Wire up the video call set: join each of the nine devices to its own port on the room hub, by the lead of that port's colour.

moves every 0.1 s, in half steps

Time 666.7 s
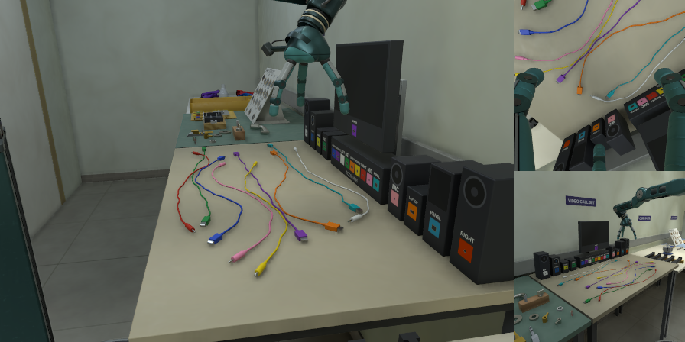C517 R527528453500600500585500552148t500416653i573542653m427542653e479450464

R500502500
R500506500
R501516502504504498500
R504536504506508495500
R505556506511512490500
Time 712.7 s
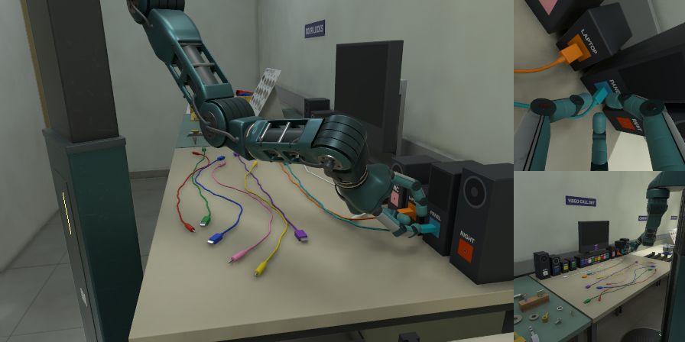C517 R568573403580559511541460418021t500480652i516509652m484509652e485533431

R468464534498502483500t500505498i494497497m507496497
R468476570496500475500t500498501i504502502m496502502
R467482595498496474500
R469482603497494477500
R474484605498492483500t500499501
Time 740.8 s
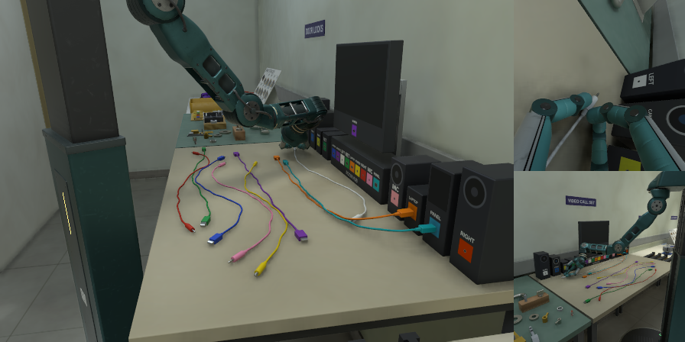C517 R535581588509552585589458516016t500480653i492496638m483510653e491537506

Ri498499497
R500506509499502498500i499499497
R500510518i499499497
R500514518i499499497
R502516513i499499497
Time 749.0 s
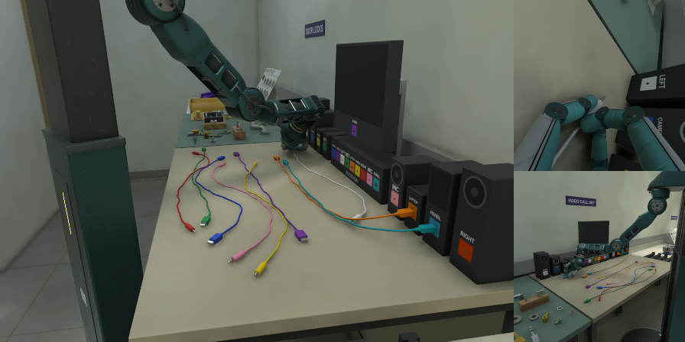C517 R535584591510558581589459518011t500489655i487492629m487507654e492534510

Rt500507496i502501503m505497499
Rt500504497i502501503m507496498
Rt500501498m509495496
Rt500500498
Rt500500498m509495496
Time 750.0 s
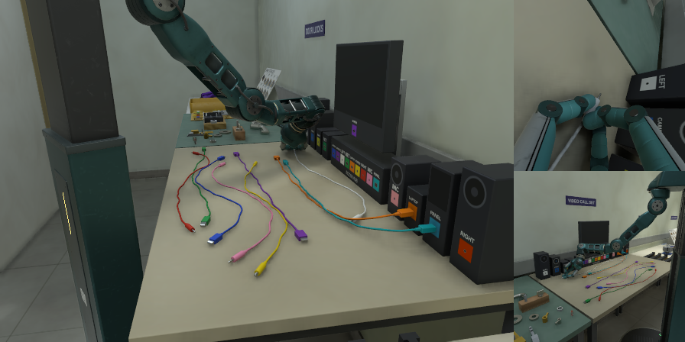C517 R535584592510558581589459518009t500485653i489494631m491505653e492534510

Rt500495500i497498495m496502500
Rt500494501i499499498m496503500
Ri501500500
Rt500496503i501501502m500500501
R499506498t500499503m502499501
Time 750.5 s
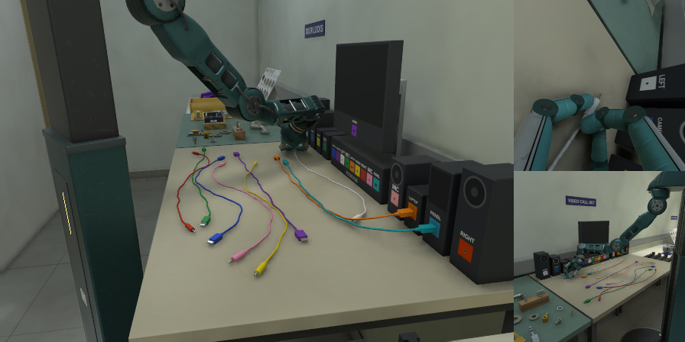C517 R535584592510558581589459518015t500483652i487493627m486508653e492534510

Rt500505500m504498500
Rt500510496
Rt500507497m501500500
Rt500503498
Rt500500499m499500500
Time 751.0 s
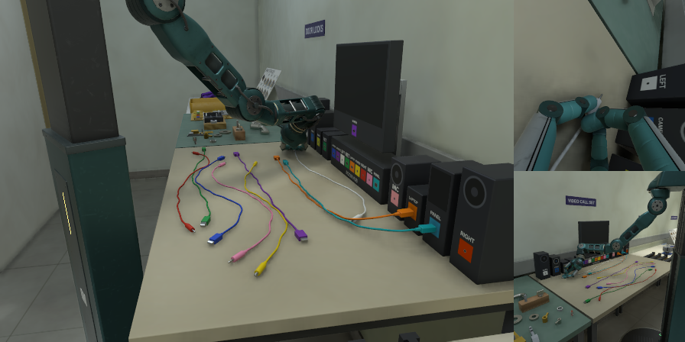C517 R535584591510558581589459518010t500488652i487493628m488507654e492534510

Rt500499499
R500502500t500501500
R499500498t500501500
R499490494509500500500t500500501i501501500m499501500
R499480489517500498500t500498500i502501501m499501500
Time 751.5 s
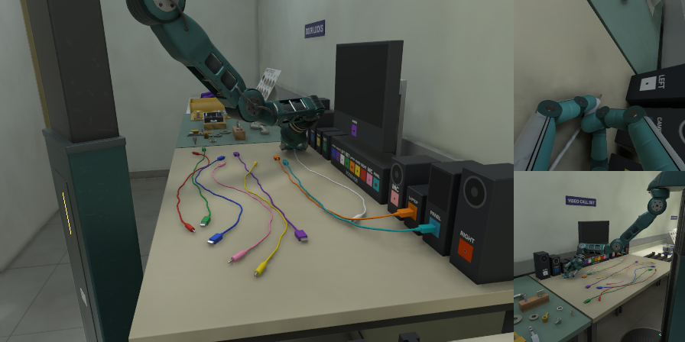C517 R535584591510558581589459518011t500487652i487493628m487507654e491535509

R500484491514500497500i504503505m498501500
Ri512507515m498501499
Ri516509517
Rt500499501i517510515
Ri513508510
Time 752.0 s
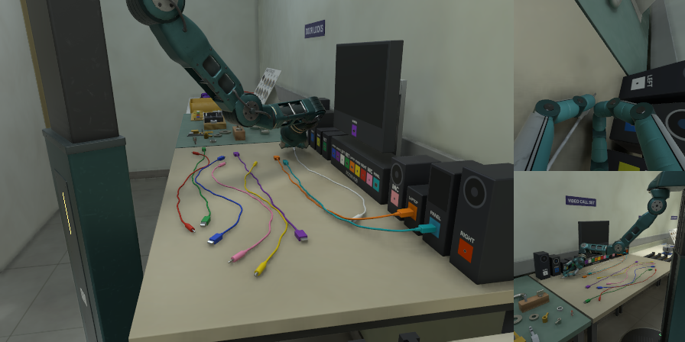C517 R535581590511551585589457515008t500484652i504502646m486508653e490537506

Ri509505506
Ri492495495m501500500
Ri492495495
Ri492495495
Ri492496495
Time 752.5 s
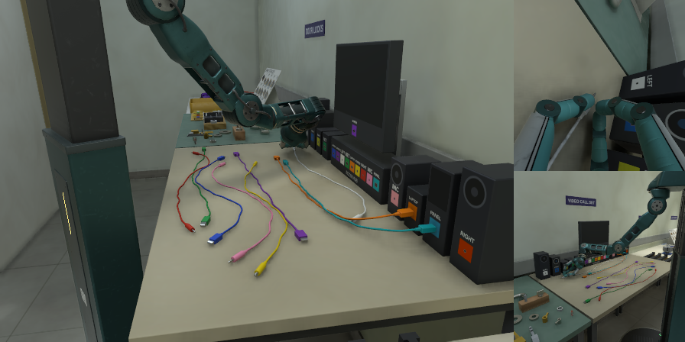C517 R535581590511551585589457515007t500484653i503501646m486508653e490537506

Ri492496495
Ri493496494
Ri493496494
Ri495497495
Ri496498496
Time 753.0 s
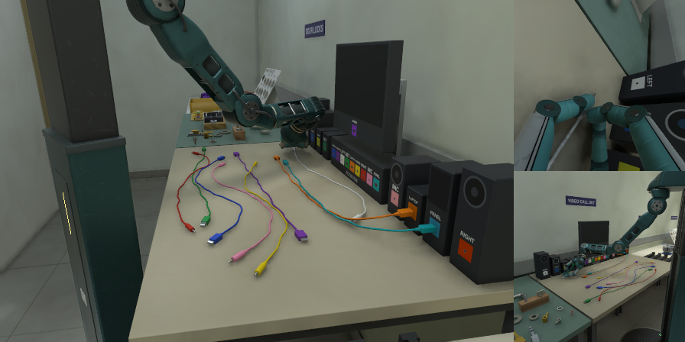C517 R535581590511551585589457515011t500484653i492495638m486508653e490537506

Ri498499497
Ri498499497
Ri499499497
Ri499499497
Ri499499497
R499506507501498502500i499499497
R497508513501496502500i499499497
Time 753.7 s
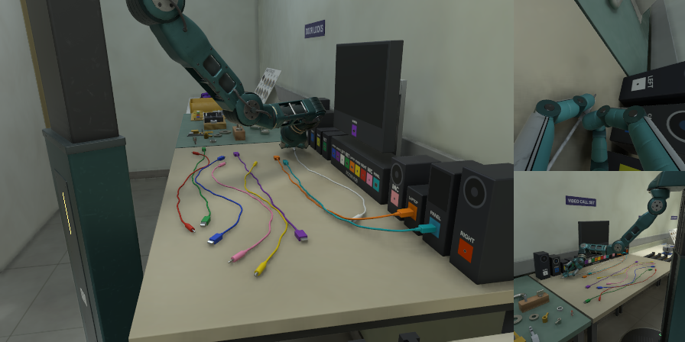C517 R535581591510551586589457515014t500484653i488493631m486508653e491536507

R499512512501496502500i499499497
R499516507
R500514504
R499512503
hold
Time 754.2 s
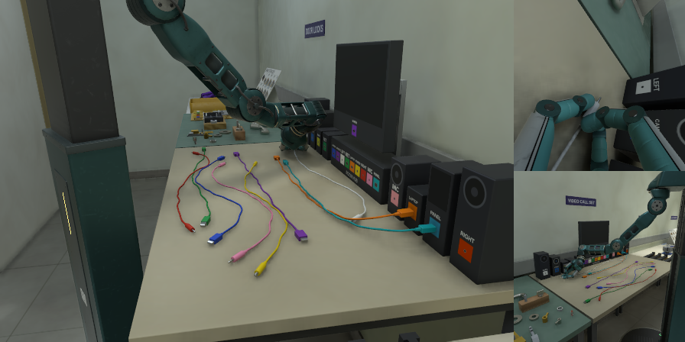C517 R534584593508551586589457517014t500484653i487493628m486508653e493534509

hold
Ri501500500
hold
hold
Ri500500501
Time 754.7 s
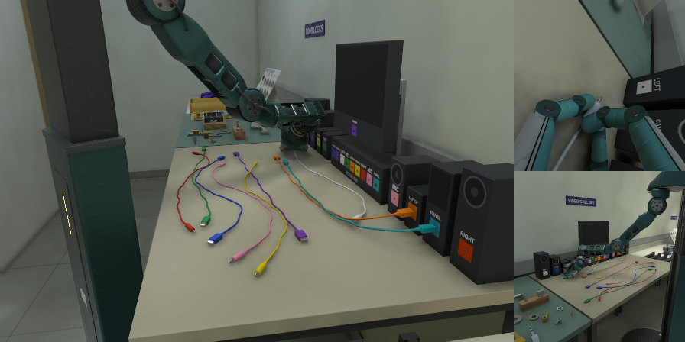C517 R534584592508551586589457517014t500484653i488493628m486508653e493534509

Rt500502500m502499500
hold
Ri499499501
Rt500502499m502499499
Rt500504498
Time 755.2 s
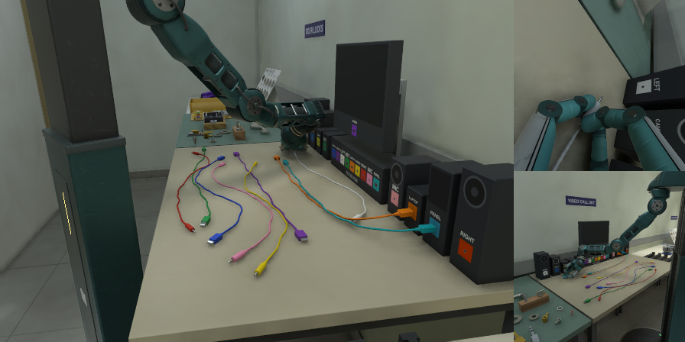C517 R534584592508551586589457517012t500486652i487493629m487507653e493534509

Rt500504497m503498498
Rt500505497
Ri501500499m504498497
hold
hold
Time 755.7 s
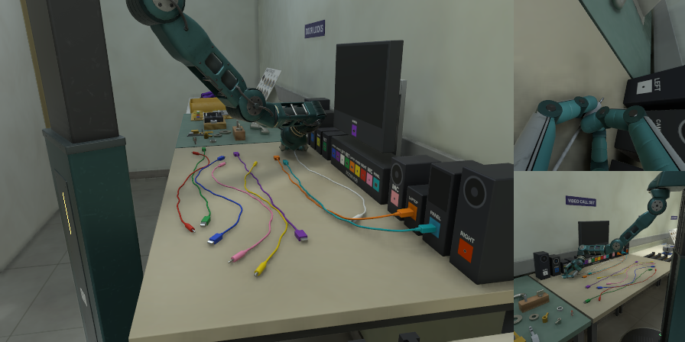C517 R534584593508551586589457517011t500488651i488493627m487507652e493534509

hold
R500504500501500497500
R500504500501500493500t500500501i500500501m501499501
Ri500500502m503498500
Rt500502500m504498500
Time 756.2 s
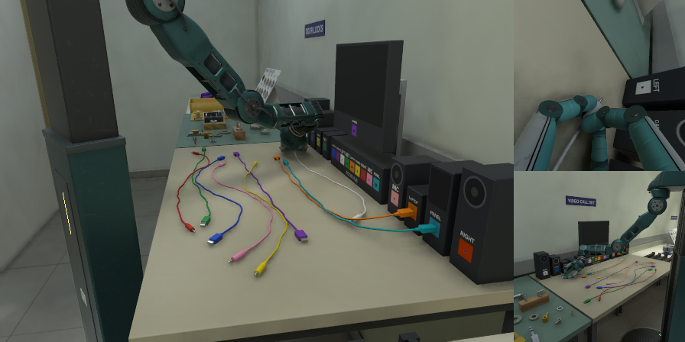C517 R534584592510550586588455517011t500487652i488493628m487508653e491535508

Rt500504497m505497499
Rt500503498i499499501
Rt500501498m506497497
R499502503
R499500503
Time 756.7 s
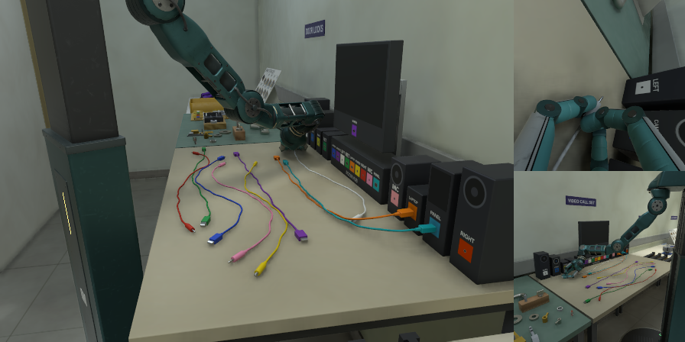C517 R534584592510550586588455517012t500487651i487492629m488507653e491535508

R501498502
R501496502t500500501i501501499m500500499
Rt500502501i502501499m497501499
R500500500m496502501
Ri501500500m498501501
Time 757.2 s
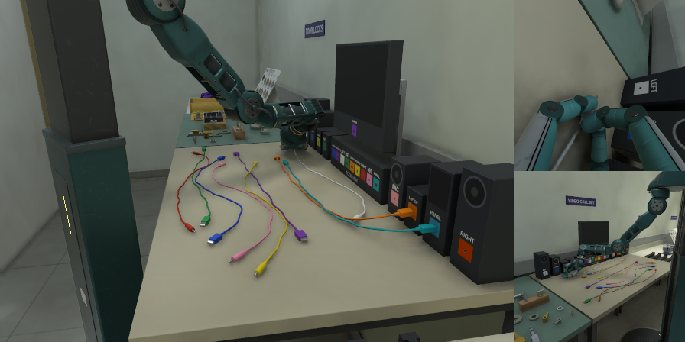C517 R534583593510550586588455516009t500489651i488493628m488507652e491535508

Rt500501499m500500501
R500500500t500497500i521512522m499500500
R500498500i523513523
R499496498498500501500i520512518
R496496493491500505500i511507508
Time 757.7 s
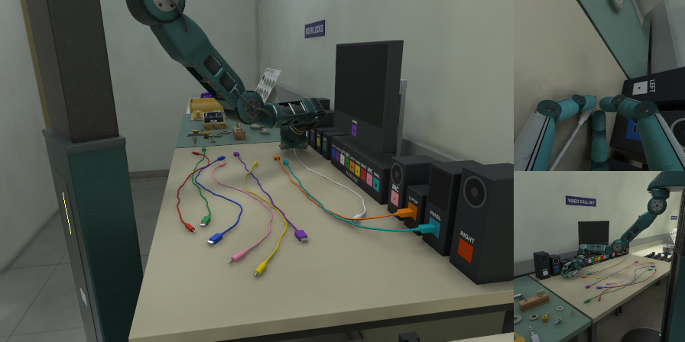C517 R534582592510551585588455517010t500486651i510506651m487508652e491535508

R495494489486500507500i505503503
R496496493489500505500t500499501
hold
hold
R500502500i495497499
Ri492495495
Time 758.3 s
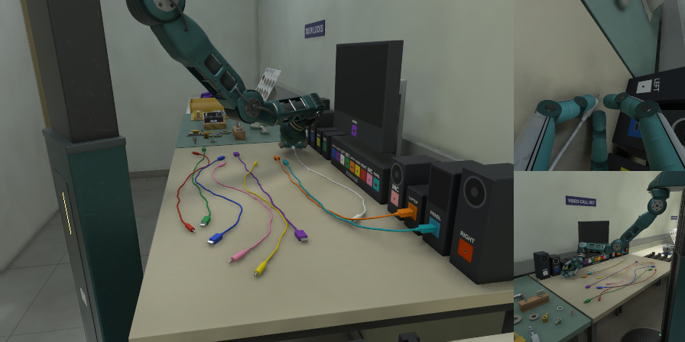C517 R533581591508557582589459520013t500485652i513507652m487508652e491535509

Ri492495495
Ri492495495
Ri492495495
Ri492496494
Ri492496494
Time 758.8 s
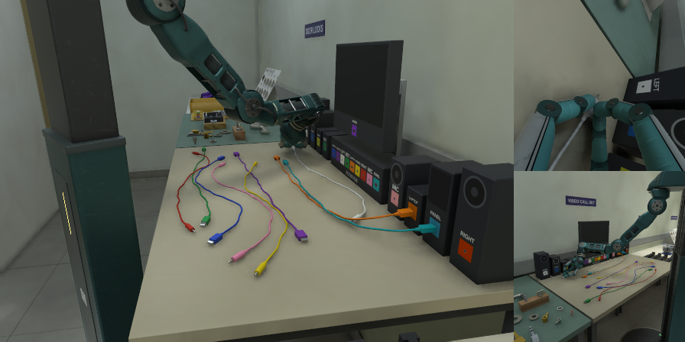C517 R533581591508557582589459520004t500485652i500500645m487508652e491535508

Ri493496494
Ri494496494
hold
Ri497498496
Ri498499496
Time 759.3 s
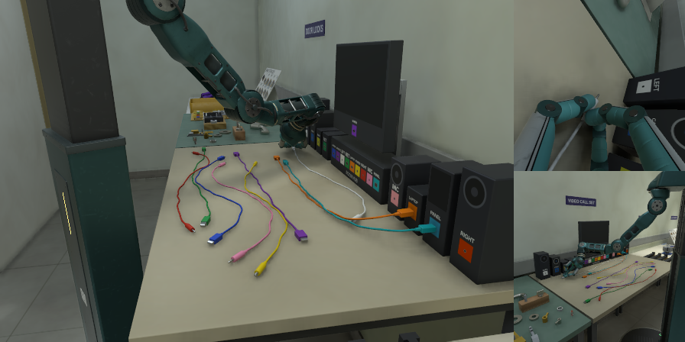C517 R533581591508557582589459520011t500485652i490494636m487508652e491535508

hold
R504506507497498499500i499499497
R505508513497496499500i499499497
R504510512i499499497
R501514506i499499497
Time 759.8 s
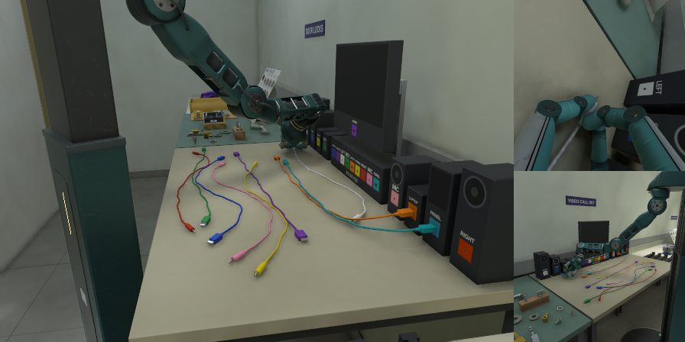C517 R534583593507558581589459522012t500485652i488493631m487508652e493532511

R499516503i499499497
R500512500
R500508500
hold
hold
hold
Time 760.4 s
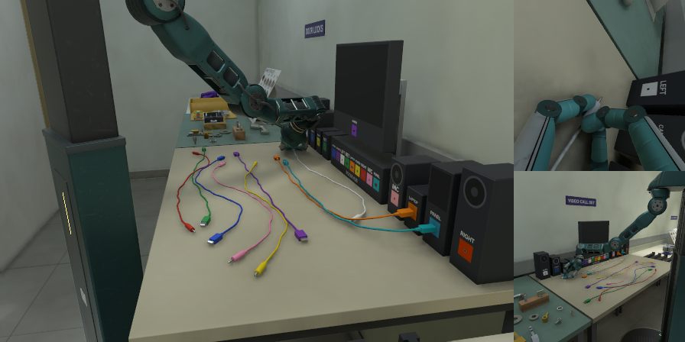C517 R534584593507557582589459521013t500485652i488493628m487508652e494531511

hold
Rt500506500m504498500
hold
Rt500506500i499499500
Rt500510497m504498500
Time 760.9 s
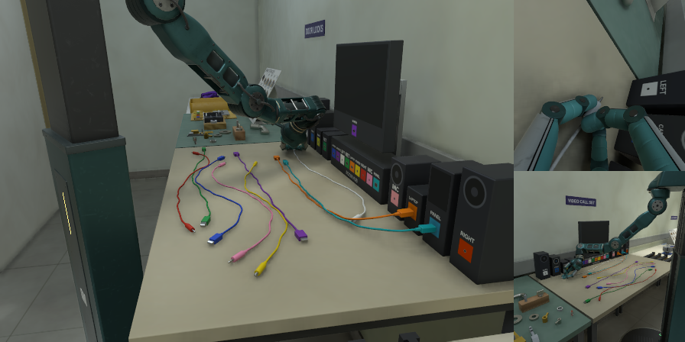C517 R534584593507557582589459522011t500488654i488493628m488507653e494531511

Rt500512494
Rt500512494m504498500
R500508500t500512494m503498500
Rt500496502i501500500
Rt500493503
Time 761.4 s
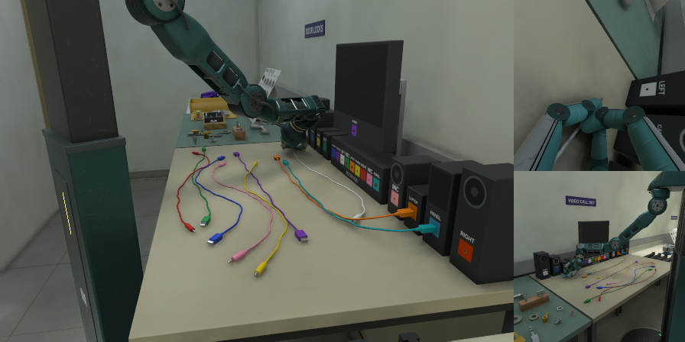C517 R534584593507557582588459521007t500495651i487492628m487508655e494532511

Rt500490503
Rt500491503
Rt500495501
Rt500503499
Rt500508498
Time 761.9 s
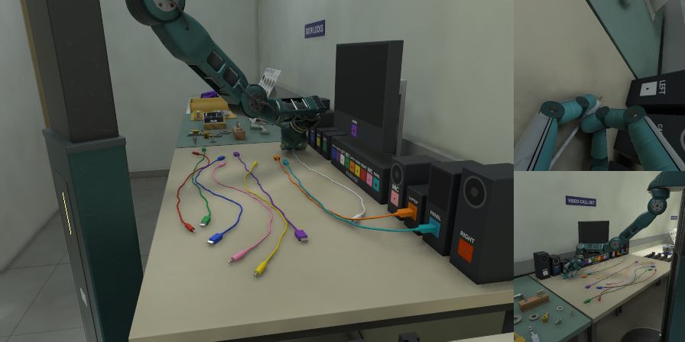C517 R534584593507557582589459521011t500487654i487493628m489507655e494531511

R497504499t500509498m502499500
R497502499t500510497
R500502500t500511495m503498499
R500500500t500509495
R500496500t500505496m504498499
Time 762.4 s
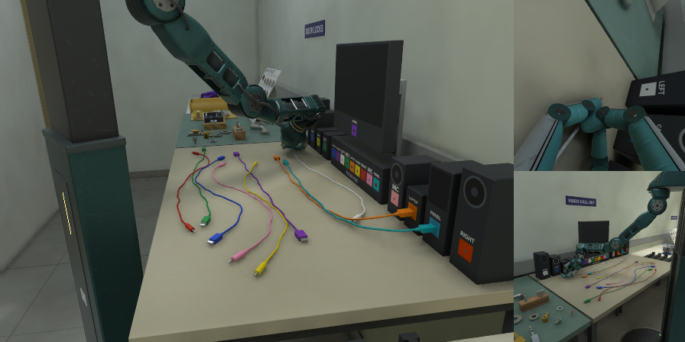C517 R534583593507558581589459522007t500495651i487493628m486508656e493532511

R500494500t500501498
Rt500496501
Rt500496502
Rt500496502
hold
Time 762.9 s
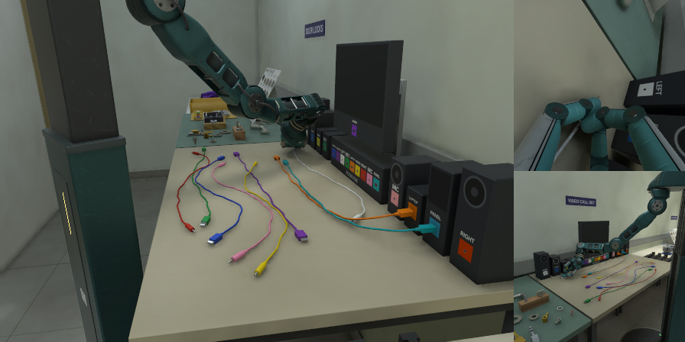C517 R534582593507558581589459522006t500493652i487493628m490506655e493532511

hold
hold
R496500493506500499500t500495500i521512522m498501497
R493496486513500498500t500493500i523514522m497502497
R493496486511500499500i522513518
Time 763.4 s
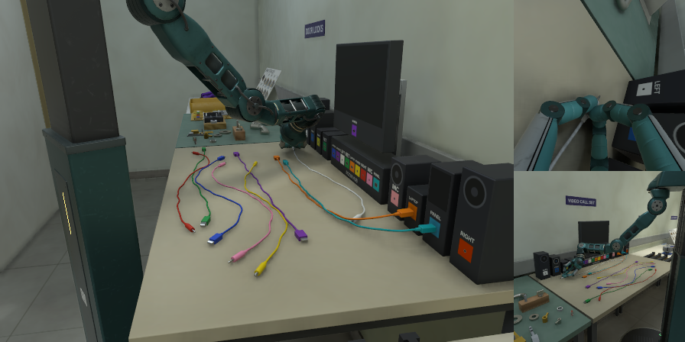C517 R533582592507555583589458520002t500488652i496498640m490506653e492535509

hold
R500502500
hold
Ri495497499
Ri492495495
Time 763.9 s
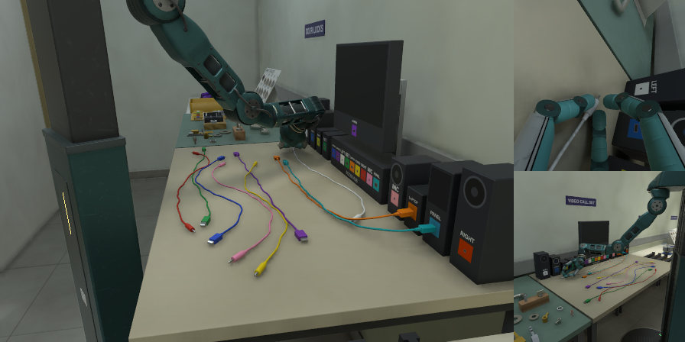C517 R533581591507553585588457519013t500485652i512507652m487507652e491536507

Ri492495495
Ri492495495
Ri492495494
Ri492496494
Ri493496494
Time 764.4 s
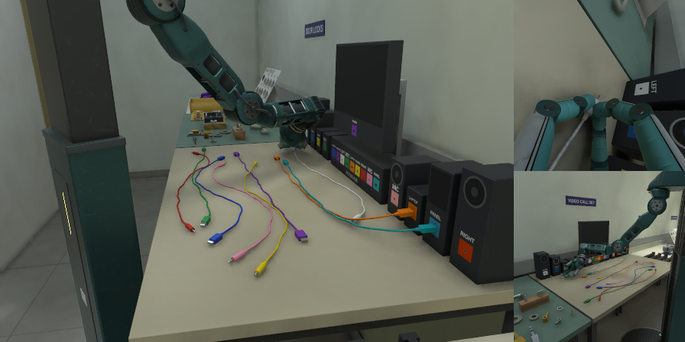C517 R533581591507552585588457519003t500485652i500500644m487507652e491536507

Ri493496494
Ri493496493
hold
Ri497498495
Ri498499496
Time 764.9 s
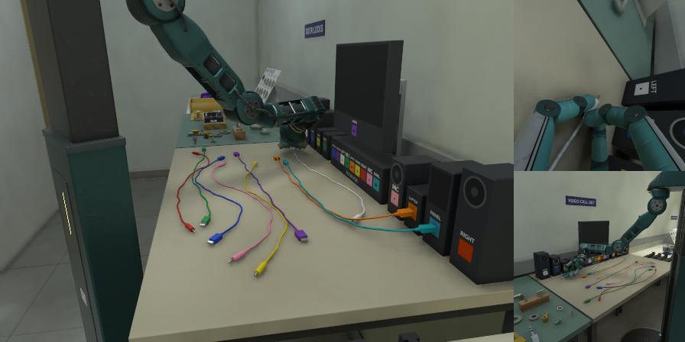C517 R533581591507552585588457519011t500485652i490494634m487507652e491536507

Ri498499496
R501502502i498499496
R505504506501498502500i498499496
R509506513502496504500
R508508512
R504512507
